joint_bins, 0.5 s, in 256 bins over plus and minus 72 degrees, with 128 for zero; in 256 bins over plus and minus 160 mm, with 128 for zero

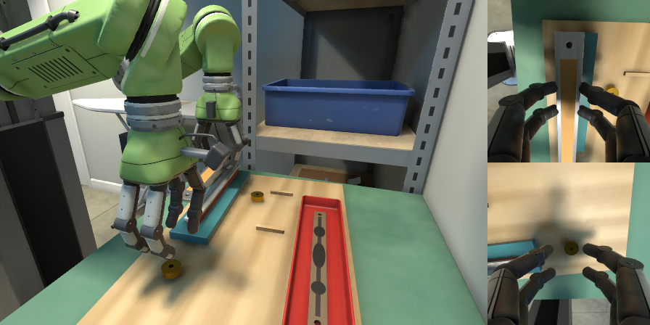R joints 8 -30 73 59 134 128 -133, 441 -245 77, 0 0 -100, -18 -98 0, 37, tips 19 -27 147, 18 27 147, -18 27 146, -18 -27 147. L joints -28 -7 43 74 123 145 -34, 441 8 86, -1 0 -100, 100 -8 -1, 24, tips 18 19 145, 18 -21 146, -18 -21 146, -18 20 145. Torso joints 808. Base. Camera 598 -518 297, -18 91 -37, 98 19 -1

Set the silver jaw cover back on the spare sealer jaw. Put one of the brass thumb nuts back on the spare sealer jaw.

130 128 129 126 130 126 113 75 128 128 128 128 128 128 128 128 128 128 128 128 128 133 124 126 131 124 131 20 128 128 128 128 128 127 128 128 126 128 128 128 128 128 128 128
